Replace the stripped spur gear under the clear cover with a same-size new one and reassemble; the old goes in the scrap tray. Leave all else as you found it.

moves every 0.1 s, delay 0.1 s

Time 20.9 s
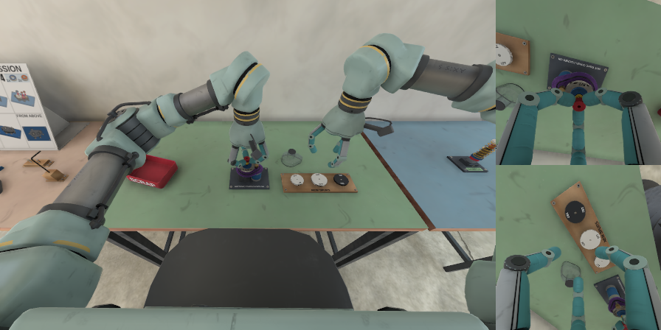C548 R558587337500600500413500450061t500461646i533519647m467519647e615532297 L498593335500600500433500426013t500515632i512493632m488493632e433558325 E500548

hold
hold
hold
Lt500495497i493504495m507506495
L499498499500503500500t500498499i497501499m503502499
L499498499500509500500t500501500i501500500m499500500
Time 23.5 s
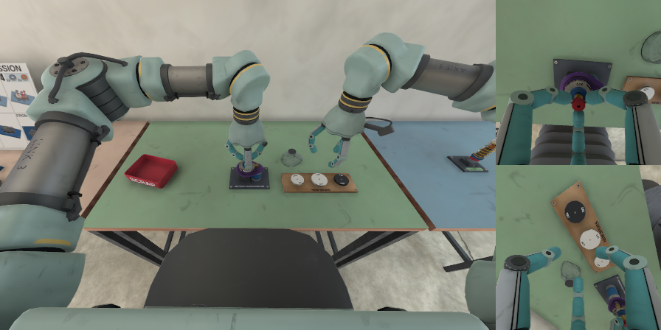C548 R558587337500600500413500450061t500461646i533519647m467519647e615532297 L498592335500600500588500547024t500520632i517490632m483490632e429534322 E500548

L499499499500565500500
L499499499501565500500
L500499499500566499500e502494499
L500498499500566500500
L499498499500566500500
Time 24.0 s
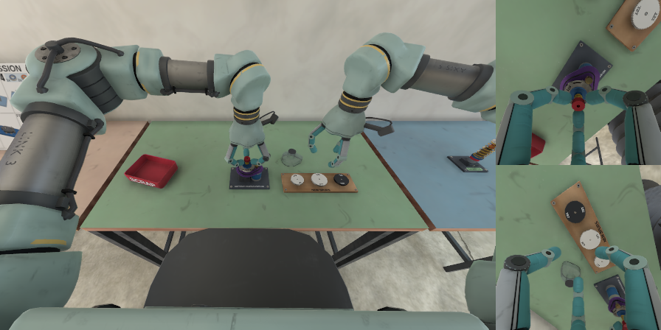C548 R558587337500600500413500450061t500461646i533519647m467519647e615532297 L498592335500600499585500448024t500520632i517490632m483490632e429528321 E500548

L499499499501566500500
L499499499500566499500
L500499499500565499500
L499499499500565500500
L499499499501565500500
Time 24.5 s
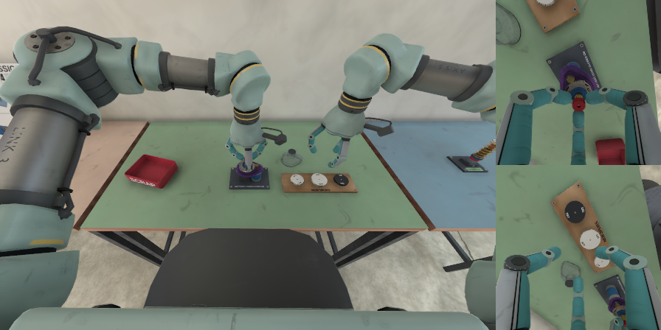C548 R558587337500600500413500450061t500461646i533519647m467519647e615532297 L498593335500600500498500400024t500520632i517490632m483490632e430524320 E500548

L499498499501560500500
L500498498500541500500
hold
L499499499500505500500
hold
